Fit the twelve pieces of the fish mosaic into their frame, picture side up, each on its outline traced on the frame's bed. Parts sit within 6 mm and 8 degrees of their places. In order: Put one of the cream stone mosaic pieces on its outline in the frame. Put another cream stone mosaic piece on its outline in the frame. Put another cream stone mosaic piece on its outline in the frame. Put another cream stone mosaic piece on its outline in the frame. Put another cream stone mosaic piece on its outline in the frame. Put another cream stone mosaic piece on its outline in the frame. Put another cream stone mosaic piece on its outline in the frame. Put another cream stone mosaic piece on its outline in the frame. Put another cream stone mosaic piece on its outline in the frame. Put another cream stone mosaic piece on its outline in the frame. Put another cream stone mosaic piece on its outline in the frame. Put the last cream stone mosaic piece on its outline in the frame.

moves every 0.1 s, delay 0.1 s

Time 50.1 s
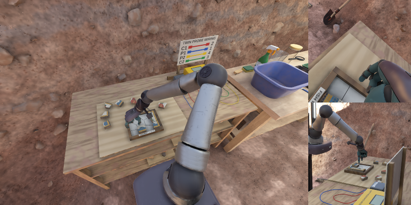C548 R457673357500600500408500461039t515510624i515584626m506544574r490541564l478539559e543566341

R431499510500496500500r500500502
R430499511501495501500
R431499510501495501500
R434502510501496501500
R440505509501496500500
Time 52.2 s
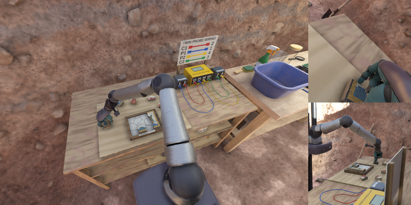C548 R414683364500600500412500453033t515514624i515581626m506544574r490541566l479539560e507584352

R501499500
hold
Rt500505500i500495500
hold
Rt500505500i500495500
Rt500504500i500495500
Rt500504500i500494500
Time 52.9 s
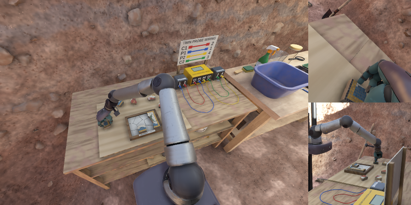C548 R414683364500600500412500453027t515518624i515576626m506544574r490541566l479539560e506584352

Rt500499500i500494500
Rt500503499i500495499
Rt501511498i501489498m500500497r500500498l500500498
Rt501520496i501484496r500500497l501500497
Rt501520496i502483496m500500497
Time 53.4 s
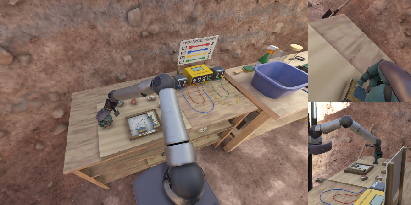C548 R414683364500600500412500453024t515518624i515572626m506544573r490541565l478539559e506584352

R501497499t501521496i502481495m500500497r500500497l501501497
R501492499m500500497r500500497
R501486500m500500497l501500498
R501479500m500500497r500500497l500500498
R504475499500503500500
